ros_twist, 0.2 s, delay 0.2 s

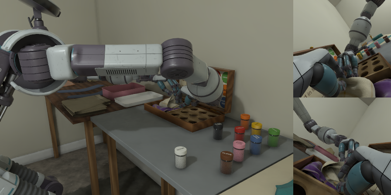R 821 -148 58, 7 66 -75, 8 74 66, 11, tips 21 42 153, 30 73 154, 6 74 154. L 826 -87 95, 15 -60 -78, -19 76 -62, 0, tips 22 -53 151, 29 -71 154, 6 -66 152. Base. Camera -131 -1148 497, 56 78 -28, 81 -59 -4

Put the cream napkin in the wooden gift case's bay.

right_twist: {linear: {x: -0.014, y: -0.066, z: 0.043}, angular: {x: -0.11, y: 0.00, z: -0.05}}
right_gripper: {position: 0.022}
right_thumb: {thumb_x: 0.000, thumb_y: -0.011, thumb_z: 0.000}
right_index: {index_x: 0.000, index_y: 0.008, index_z: 0.001}
right_middle: {middle_x: 0.000, middle_y: 0.005, middle_z: 0.000}
left_twist: {linear: {x: 0.000, y: 0.000, z: 0.000}, angular: {x: 0.00, y: 0.00, z: 0.00}}
left_gripper: {position: 0.000}
left_thumb: {thumb_x: 0.000, thumb_y: 0.000, thumb_z: 0.000}
left_index: {index_x: 0.000, index_y: 0.000, index_z: 0.000}
left_middle: {middle_x: 0.000, middle_y: 0.000, middle_z: 0.000}
cmd_vel: {linear: {x: 0.000, y: 0.000}, angular: {z: 0.00}}
